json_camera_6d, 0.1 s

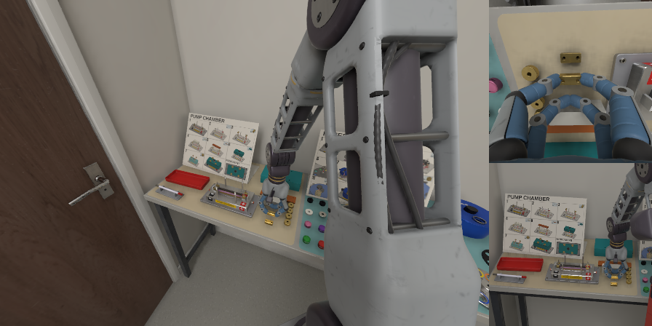R 112 182 653, 0 84 54, -93 -20 32, 24, tips 18 -20 145, 18 20 146, -18 4 146, -18 -5 145. Base. Head -18 33. Camera 541, 0 -84 -54
{"arm": {"position": [0.112, 0.182, 0.653], "rotation": [-0.374, 0.504, -0.779, -0.927, -0.199, 0.317], "gripper": 0.024, "thumb": [0.018, -0.020, 0.145], "index": [0.018, 0.020, 0.146], "middle": [-0.018, 0.004, 0.146], "ring": [-0.018, -0.005, 0.145]}, "base": [0.000, 0.000, 0.000], "head": [-0.319, 0.574]}

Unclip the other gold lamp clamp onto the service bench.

{"arm": {"position": [0.112, 0.195, 0.662], "rotation": [-0.376, 0.506, -0.776, -0.927, -0.201, 0.318], "gripper": 0.009, "thumb": [0.018, 0.013, 0.127], "index": [0.018, -0.027, 0.115], "middle": [-0.018, -0.040, 0.107], "ring": [-0.018, 0.038, 0.108]}, "base": [0.000, 0.000, 0.000], "head": [-0.316, 0.574]}
